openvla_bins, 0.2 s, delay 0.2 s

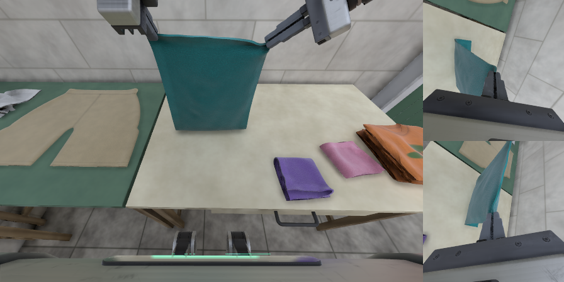R 137 -229 320, -67 14 73, -34 -93 -14, 3. L -131 -237 306, 1 -6 100, 0 -100 -6, 3. Base. Head 0 52. Camera 1237, 0 -62 -79

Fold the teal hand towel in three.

128 150 130 124 126 118 5 128 151 130 117 129 128 0 128 128 128 128 128
